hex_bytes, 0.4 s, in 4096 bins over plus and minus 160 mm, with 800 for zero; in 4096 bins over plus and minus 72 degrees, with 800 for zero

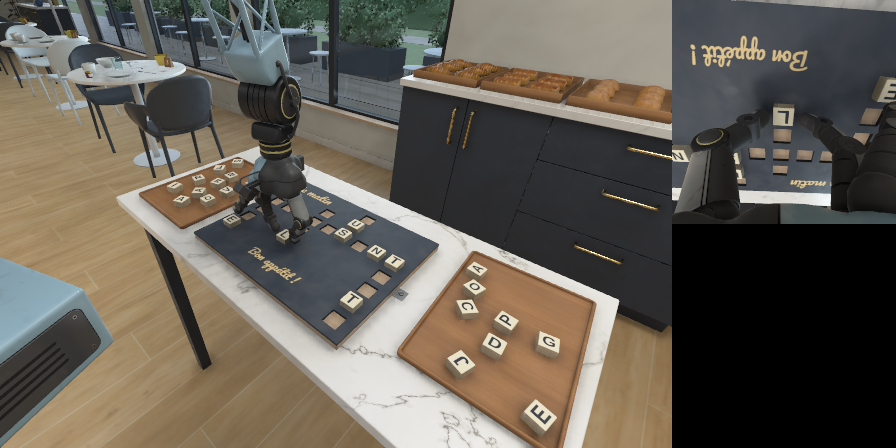R -108 438 593, 1 100 0, -75 1 66, 39, tips 0 -32 176, 30 124 157, 0 30 178, -30 125 157. Camera 485, 1 58 81, 100 -1 0

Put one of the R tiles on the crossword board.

7EA9B76E47FF7FE81CC08800800800800800800800800800800800800
